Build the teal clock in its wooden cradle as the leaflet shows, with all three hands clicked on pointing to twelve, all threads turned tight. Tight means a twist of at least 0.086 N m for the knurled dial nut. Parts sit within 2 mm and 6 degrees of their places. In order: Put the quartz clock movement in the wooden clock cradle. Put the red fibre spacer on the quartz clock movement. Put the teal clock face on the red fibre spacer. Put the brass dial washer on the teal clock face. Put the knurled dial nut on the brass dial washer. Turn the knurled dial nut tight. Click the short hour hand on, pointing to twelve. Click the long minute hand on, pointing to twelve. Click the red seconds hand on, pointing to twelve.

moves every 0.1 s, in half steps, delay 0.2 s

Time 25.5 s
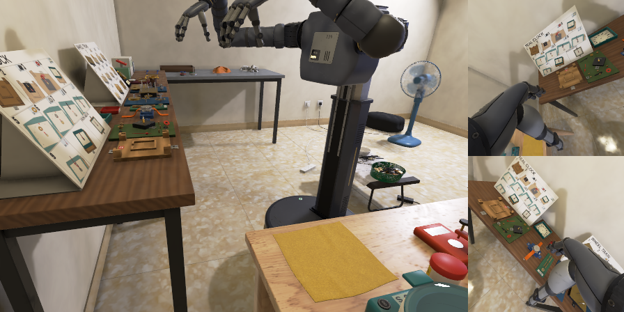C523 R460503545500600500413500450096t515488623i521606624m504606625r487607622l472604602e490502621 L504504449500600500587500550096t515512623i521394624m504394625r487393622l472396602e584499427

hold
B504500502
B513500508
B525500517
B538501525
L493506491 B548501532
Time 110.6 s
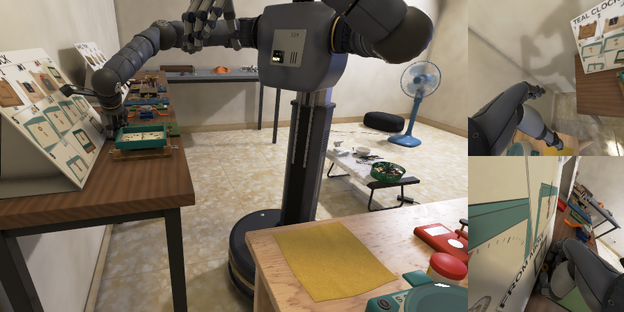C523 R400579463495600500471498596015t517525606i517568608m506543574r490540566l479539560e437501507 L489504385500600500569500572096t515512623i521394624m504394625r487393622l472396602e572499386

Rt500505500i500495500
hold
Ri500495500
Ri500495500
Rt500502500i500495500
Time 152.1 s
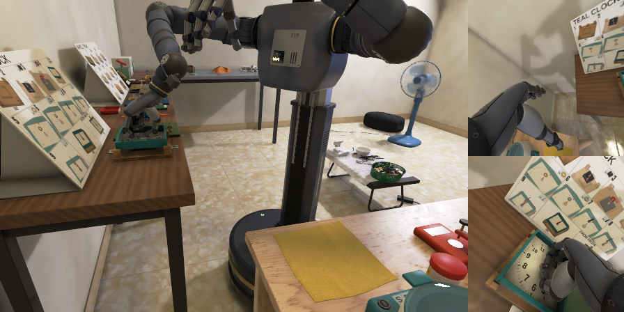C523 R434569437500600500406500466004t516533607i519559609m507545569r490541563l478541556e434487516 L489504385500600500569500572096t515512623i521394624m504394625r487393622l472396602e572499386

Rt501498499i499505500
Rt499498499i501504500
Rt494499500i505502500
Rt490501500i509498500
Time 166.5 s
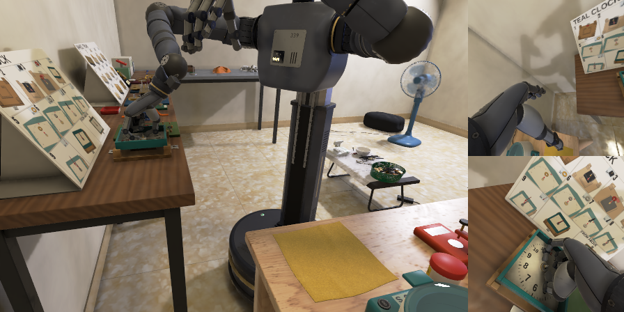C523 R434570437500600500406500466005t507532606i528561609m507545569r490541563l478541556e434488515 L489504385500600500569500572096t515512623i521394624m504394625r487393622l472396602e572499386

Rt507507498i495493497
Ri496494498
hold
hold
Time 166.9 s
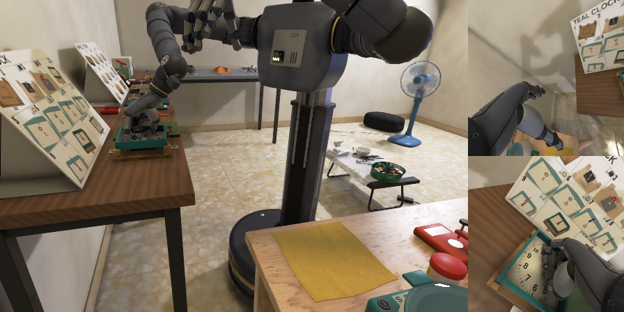C523 R434569437500600500406500466000t508536607i526557609m507545569r490541563l478541556e434487515 L489504385500600500569500572096t515512623i521394624m504394625r487393622l472396602e572499386

hold
hold
Rt505506497
hold
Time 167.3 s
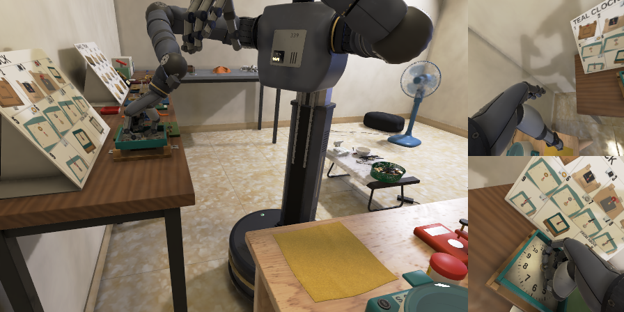C523 R434569437500600500406500466001t509535607i525557609m507545569r490541563l478541556e434487516 L489504385500600500569500572096t515512623i521394624m504394625r487393622l472396602e572499386

hold
Rt504508496i497493496
Rt502505497i499496497
Rt499500499i502501499
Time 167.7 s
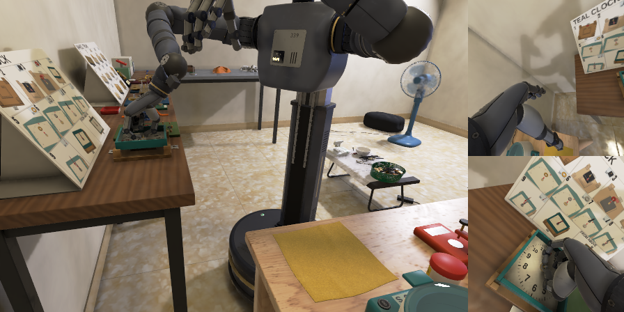C523 R434569437500600500406500466001t509535607i525557609m507545569r490541563l478541556e434487516 L489504385500600500569500572096t515512623i521394624m504394625r487393622l472396602e572499386

Rt497498499i503503500
Rt499497500i501504501
Rt503497500i497505500
Rt507497500i493504500
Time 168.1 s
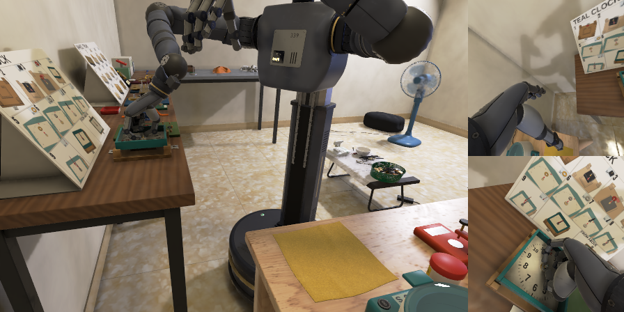C523 R434570437500600500406500466003t507534606i528559608m507545569r490541563l478541556e434488515 L489504385500600500569500572096t515512623i521394624m504394625r487393622l472396602e572499386

Rt509498500i492503500
Rt499500500i501500500
Rt500499500i500501500m500499503r500500502l500500501
Rt502498500i497501499m500499504l500500502
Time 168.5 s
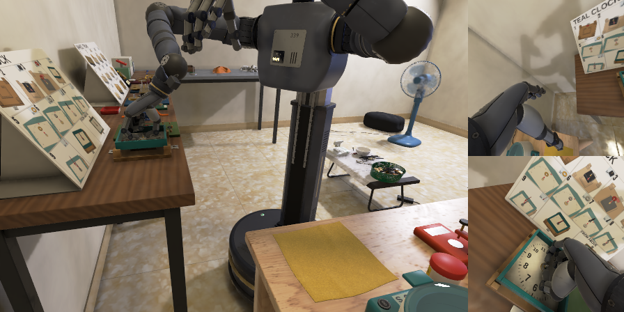C523 R434570437500600500406500466008t515531606i521564609m507545569r490541563l478541556e434488515 L489504385500600500569500572096t515512623i521394624m504394625r487393622l472396602e572499386

Rm500499504
Rt503498500r500499501
R502500498r500499501l501499501
Rr500499501l501498501
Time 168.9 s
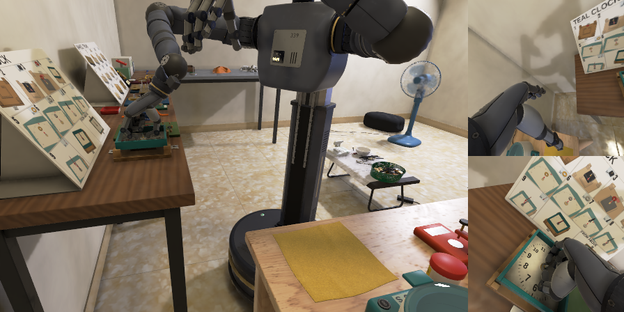C523 R434570437500600500406500466010t517529606i518565608m507543574r490541565l478541558e434488515 L489504385500600500569500572096t515512623i521394624m504394625r487393622l472396602e572499386

Rl501499500
Rl501499501
hold
Rt500501500i499499500
Rt500505500i500495500
hold
Ri500495500
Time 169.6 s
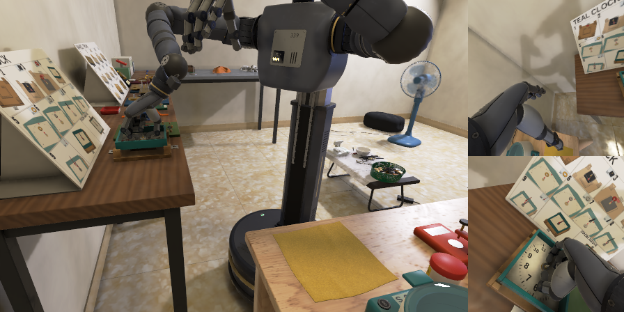C523 R434570437500600500406500466008t517530606i518563608m507543574r490540566l479539560e434488515 L489504385500600500569500572096t515512623i521394624m504394625r487393622l472396602e572499386

Rt500499500i500495500
Rt500499499i500498499
Rt501502498i501497497m500500498r500500498l500501498
Rm500500497r500500497l500500497
Rt501504499i501496499m500500497r500500497
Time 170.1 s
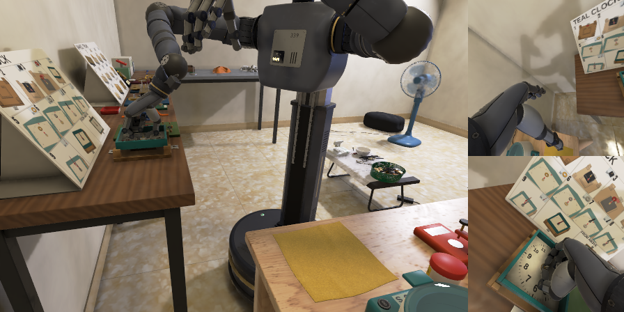C523 R434570437500600500406500466005t517531606i518559607m507543574r490540566l479539559e434488515 L489504385500600500569500572096t515512623i521394624m504394625r487393622l472396602e572499386

Rm500500497r500500497l500500497
Rm500500497r500500497
Rt500504498i500494498m500500497r500500497l501501498
Rt500505497i501494497m500500497r500500497l501501498
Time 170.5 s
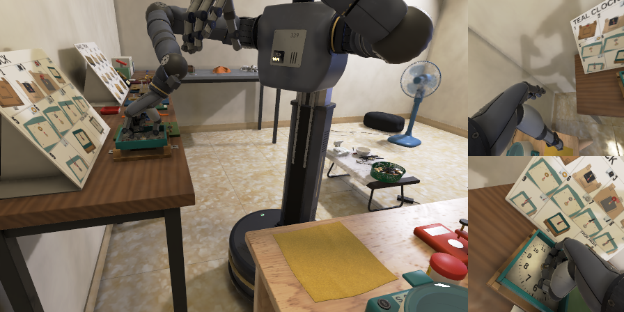C523 R434570437500600500406500466004t518532607i519559608m507544570r490540562l479539556e434488515 L489504385500600500569500572096t515512623i521394624m504394625r487393622l472396602e572499386

Ri501493497m500500497l501501498
Rm500500497r500501498l500500498
Rm500500497r500501498l500501498
Ri501494497m500501498
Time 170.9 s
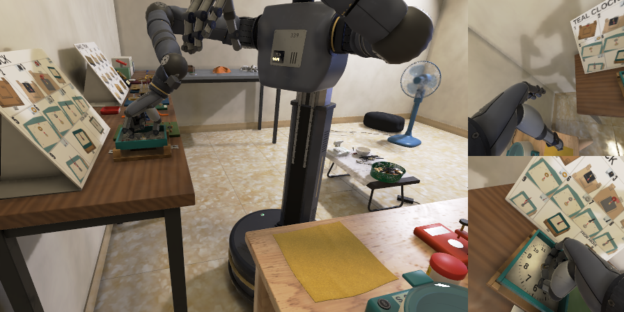C523 R434570437500600500406500466004t518532607i518559608m507544566r490540559l479540553e434488515 L489504385500600500569500572096t515512623i521394624m504394625r487393622l472396602e572499386

Rm500501498r499501499l500501499
Rm500501499r499501499
hold
Rr500501499
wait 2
Rt501506498i501495498m500500501r500500501l500500501
Rt500500499i500502499m500500502r500499502
Rt500498500i500505500m500500503r500499502l500499502
Rt497498500i503504500r500499502
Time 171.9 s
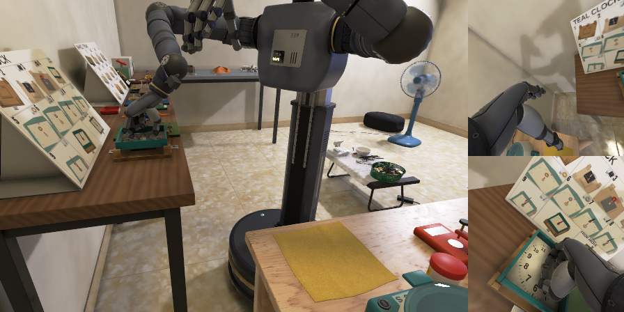C523 R434570437500600500406500466005t518532607i518559608m507545563r490542556l478541551e434488515 L489504385500600500569500572096t515512623i521394624m504394625r487393622l472396602e572499386

Rt493499501i507501501m500500502r500500502l501499502
Rt490501500i509497500m500500502r500500502
Rt491502500i508496500l501500502
Rt496504499i503495499r500500501
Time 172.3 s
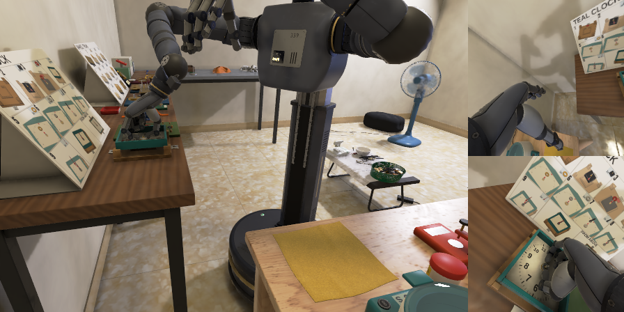C523 R434570437500600500406500466008t514531607i522563608m507545566r490541559l478540554e434488515 L489504385500600500569500572096t515512623i521394624m504394625r487393622l472396602e572499386

Rt502507499i498493498m500500501r500500501
Rt506509498i495491497
Rt507506499i495493498m500500501r500500501
hold
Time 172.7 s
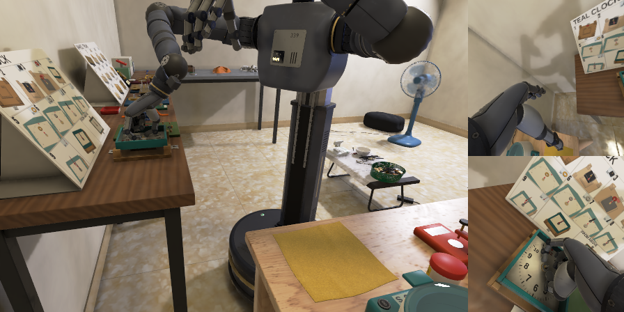C523 R434570437500600500406500466000t507536606i527556607m507545568r490541561l479540555e434488515 L489504385500600500569500572096t515512623i521394624m504394625r487393622l472396602e572499386

Rt507505497l500500501
Rt507506497i496494496m500500501
Rt507506496i496494496
Rt507507496i495494496
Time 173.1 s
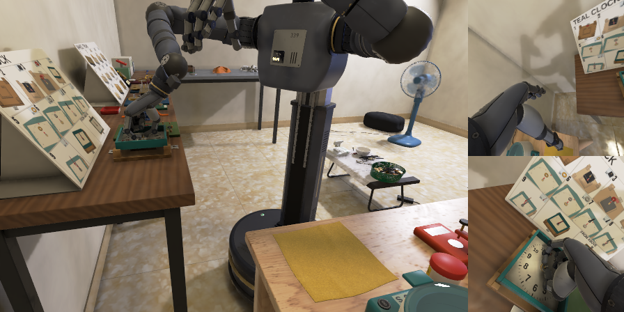C523 R434569437500600500406500466001t510535608i526557609m507545569r490541562l479540556e434487515 L489504385500600500569500572096t515512623i521394624m504394625r487393622l472396602e572499386

Rt507507496i496494496
Rt507507496
Rt506508496
Rt502499499i499500499
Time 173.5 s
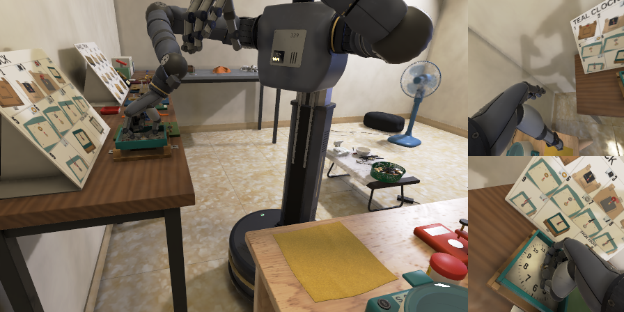C523 R434569437500600500406500466004t515533607i520559609m507545569r490541562l479540556e434487515 L489504385500600500569500572096t515512623i521394624m504394625r487393622l472396602e572499386

Rt502499499i499503499
Rt501498499i499505500
Rt499498500i500504500r500500501
Rt494499500i505502500
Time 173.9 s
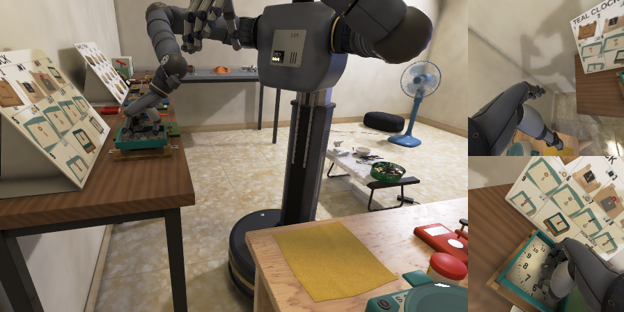C523 R434570437500600500406500466006t519532606i518561608m507545570r490541562l479540556e434488515 L489504385500600500569500572096t515512623i521394624m504394625r487393622l472396602e572499386

Rt490501500i509498500
Rt489502500i510496500
Rt493503500i506495500
Rt499505500i500494499
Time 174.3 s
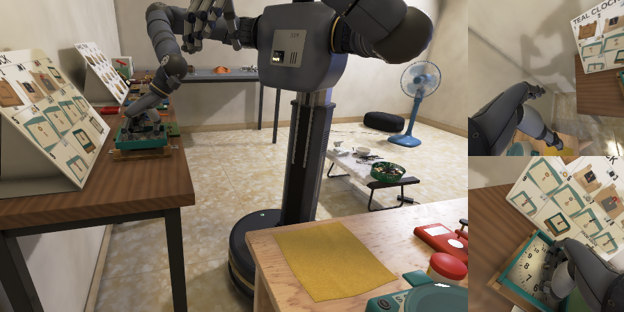C523 R434570437500600500406500466007t511531606i525563608m507545570r490541563l479540557e434488515 L489504385500600500569500572096t515512623i521394624m504394625r487393622l472396602e572499386

Rt505508498i496492497
Rt507509498i495491497
Rt506506498i496494497
Rt507505498
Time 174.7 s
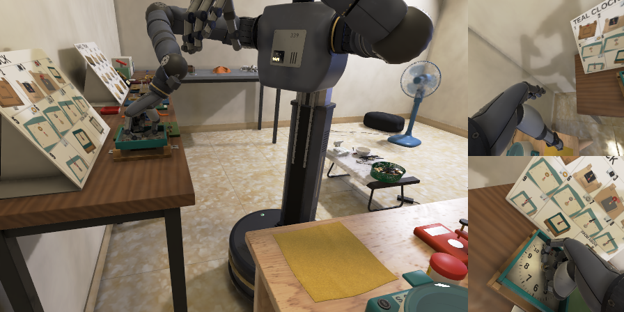C523 R434570437500600500406500466000t508536606i527556607m507545570r490541563l479540557e434488515 L489504385500600500569500572096t515512623i521394624m504394625r487393622l472396602e572499386

Rt507505497i495494496
Rt507506496i495494496
Rt507506496
Rt507507496i496494496
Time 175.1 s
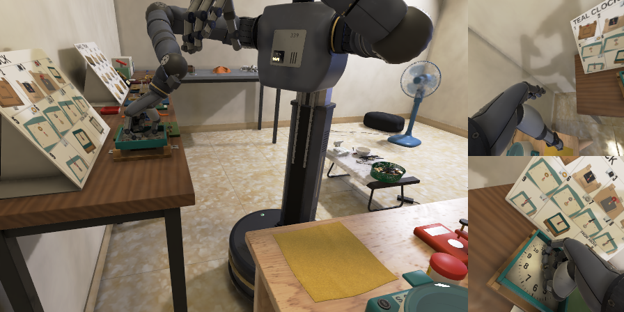C523 R434570437500600500406500466001t510534607i525557609m507545570r490541563l479540557e434487515 L489504385500600500569500572096t515512623i521394624m504394625r487393622l472396602e572499386

Rt507507496
hold
Rt505508496
Rt502499499i500501499
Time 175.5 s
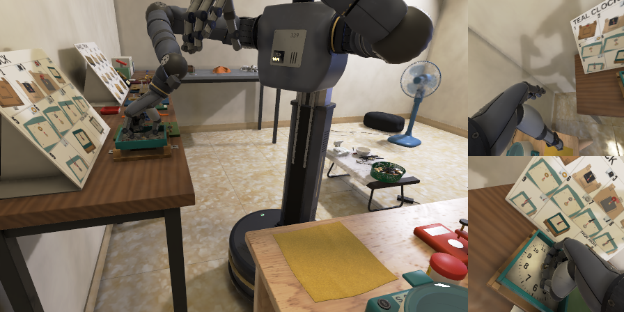C523 R434569437500600500406500466004t516533607i519559609m507545570r490541563l479540557e434487515 L489504385500600500569500572096t515512623i521394624m504394625r487393622l472396602e572499386

Rt502498499i499505499
Rt501497500i499505500
Rt497498500i503503500
Rt491500500i507499500
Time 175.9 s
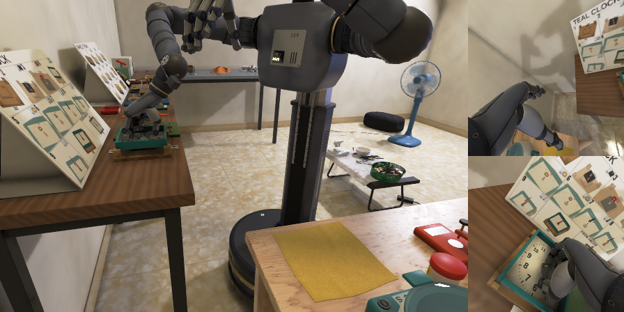C523 R434570437500600500406500466005t519532606i518561608m507545570r490541563l479540557e434488515 L489504385500600500569500572096t515512623i521394624m504394625r487393622l472396602e572499386

Rt488502500i510497500
Rt491503500i508495500
Rt497504500i503494500
Rt503507499i497492498
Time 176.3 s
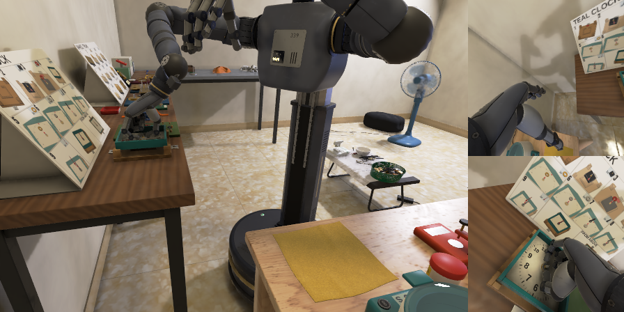C523 R434570437500600500406500466007t508532606i527562608m507545570r490541563l479540557e434488515 L489504385500600500569500572096t515512623i521394624m504394625r487393622l472396602e572499386

Rt506509498i495491497
Rt506506498
Rt507506498i496494497
Rt507505497i495495496
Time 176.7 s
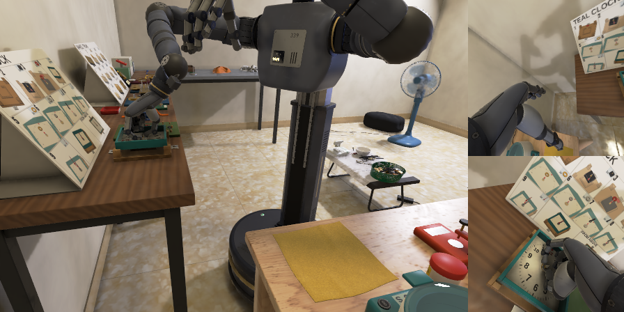C523 R434570437500600500406500466000t508536607i527556608m507545570r490541563l479540557e434488515 L489504385500600500569500572096t515512623i521394624m504394625r487393622l472396602e572499386

Rt507505497
Rt507506497i495494496
Rt508506496i496494496
Rt508507496i496494496
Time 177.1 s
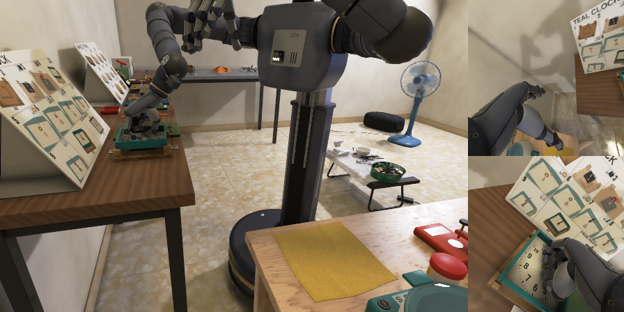C523 R434570437500600500406500466002t511534607i524558609m507545570r490541563l479540557e434488515 L489504385500600500569500572096t515512623i521394624m504394625r487393622l472396602e572499386

Rt507507496
Rt507507496
Rt504499499i499500499
Rt503498499i499503499
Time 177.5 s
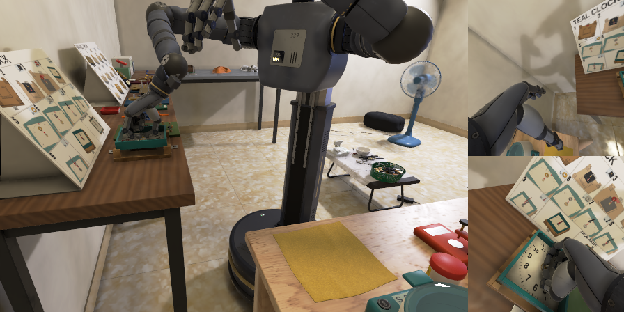C523 R434569437500600500406500466004t515534607i519560609m507545570r490541563l479540557e434487515 L489504385500600500569500572096t515512623i521394624m504394625r487393622l472396602e572499386

Rt502497500i499505500
Rt498498500i501504500
Rt493499500i505501500
Rt489501500i509497500
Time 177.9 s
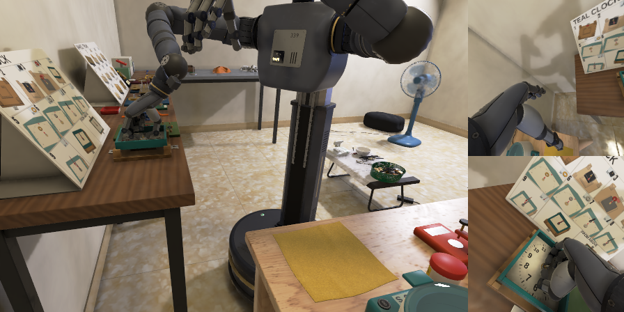C523 R434570437500600500406500466007t519531606i518562608m507545570r490541563l479540557e434488515 L489504385500600500569500572096t515512623i521394624m504394625r487393622l472396602e572499386

Rt489502500i509496500
Rt494504500i505495499
Rt501506499i499493498
Rt506509498i496491497
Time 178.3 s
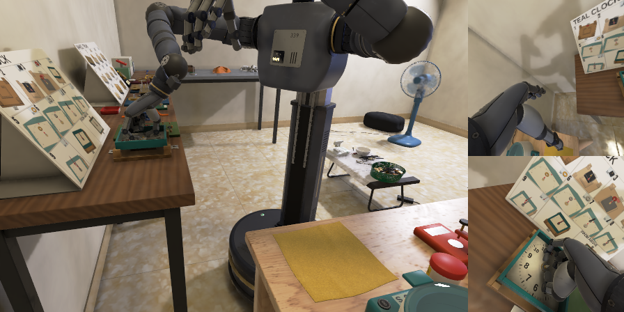C523 R434570437500600500406500466006t507532606i528561608m507545570r490541563l479540557e434488515 L489504385500600500569500572096t515512623i521394624m504394625r487393622l472396602e572499386

Rt506509498i495492497
Rt507506499
Rt507505498i496494497
Rt508505497i496494496
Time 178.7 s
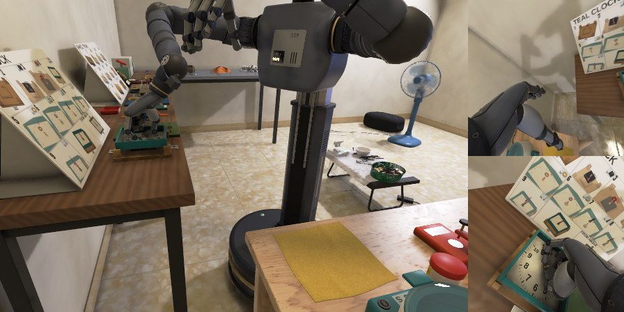C523 R434569437500600500406500466000t508536607i527557608m507545570r490541563l479540557e434487515 L489504385500600500569500572096t515512623i521394624m504394625r487393622l472396602e572499386

Rt509505497i495494496
Rt509505496i495494496
Rt510506496i496494496
Rt509507496i497493496
